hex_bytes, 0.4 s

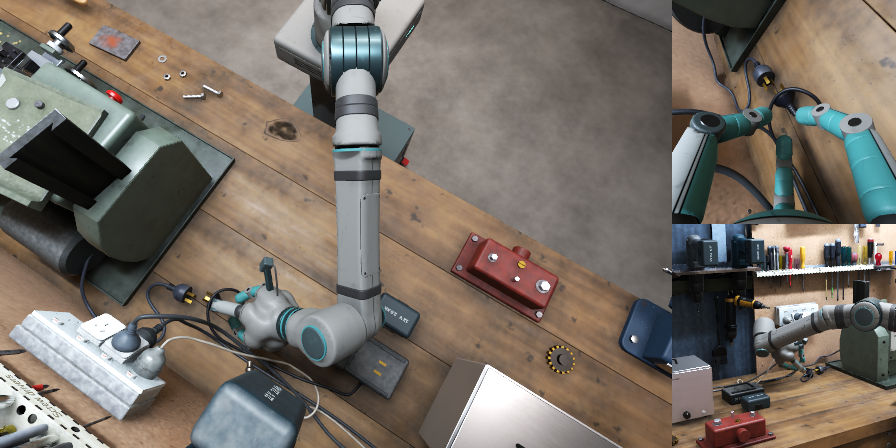R -210 795 42, -72 67 17, 65 74 -15, 33, tips 0 -27 179, 23 13 179, -23 13 179. Camera 867, 0 96 27, 100 0 0

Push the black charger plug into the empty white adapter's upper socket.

7F88459C6A77828816D1C800800800800800800800800800
